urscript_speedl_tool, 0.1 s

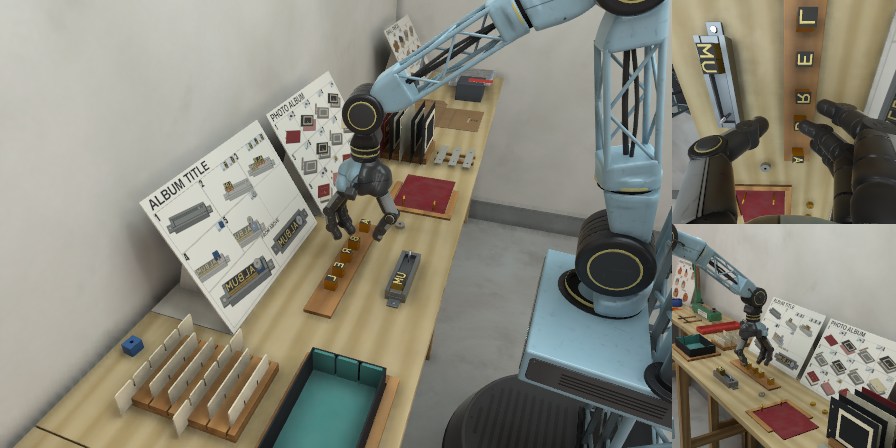R 61 596 903, 1 100 -1, -92 2 40, 40, tips 0 -33 176, 30 51 178, 0 30 178, -30 51 178. Base. Camera 681, 0 54 84, 100 0 0

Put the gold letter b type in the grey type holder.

speedl(in_tool([-0.039, 0.058, 0.056, 0.00, 0.00, 0.00]), a=5)
rq_move(188)
set_thumb([0.000, 0.000, 0.000])
set_index([0.000, 0.000, 0.000])
set_middle([0.000, 0.000, 0.000])
set_ring([0.000, 0.000, 0.000])
set_base([0.000, 0.000, 0.00])
